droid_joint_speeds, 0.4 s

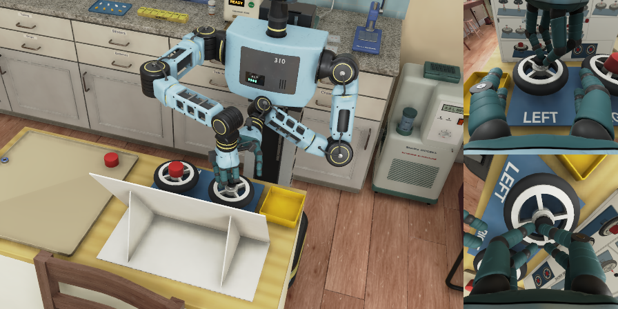R joints 89 19 -89 88 -91 91 -149, 472 -23 108, 0 1 -100, 79 62 0, 4, tips 19 -15 131, 19 5 126, -19 13 130, -19 -13 130. L joints 17 14 -77 130 -47 -97 153, 387 -5 108, 93 -1 -37, -1 -100 0, 112, tips 19 66 131, 19 -66 131, -19 -66 131, -19 66 131. Torso joints 690. Base. Camera 1495 290 1112, -73 -21 -64, -31 95 4

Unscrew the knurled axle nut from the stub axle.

[0.01, 0.02, 0.02, 0.03, 0.02, 0.01, 0.00, 0.94, 0.000, 0.000, 0.000, 0.000, 0.000, 0.000, 0.000, 0.004, 0.003, 0.000, -0.003, 0.000, 0.00, 0.00, 0.00, 0.00, -0.01, 0.00, 0.00, 0.00, 0.000, 0.000, 0.000, 0.000, 0.000, 0.000, 0.000, 0.000, 0.000, 0.000, 0.000, 0.000, 0.000, 0.000, 0.000, 0.000]
